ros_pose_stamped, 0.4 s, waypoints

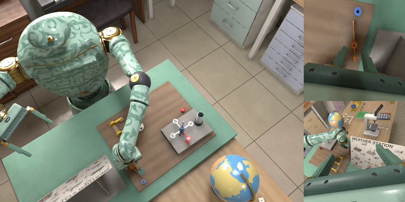R 567 -115 437, 57 58 -57, 71 -70 0, 110. L 667 126 75, 0 -1 -100, 19 -98 1, 40. Camera 952 169 1201, -44 13 -89, 35 94 -4
right_pose: {position: {x: 0.5671, y: -0.1151, z: 0.4374}, orientation: {x: -0.819, y: -0.343, z: -0.425, w: 0.179}}
right_gripper: {position: 0.1100}
left_pose: {position: {x: 0.6672, y: 0.1263, z: 0.0755}, orientation: {x: 0.995, y: 0.097, z: 0.001, w: 0.004}}
left_gripper: {position: 0.0400}

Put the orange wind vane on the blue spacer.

right_pose: {position: {x: 0.5670, y: -0.1150, z: 0.4374}, orientation: {x: -0.819, y: -0.342, z: -0.425, w: 0.179}}
left_pose: {position: {x: 0.6673, y: 0.1278, z: 0.0234}, orientation: {x: 0.995, y: 0.097, z: -0.003, w: 0.001}}
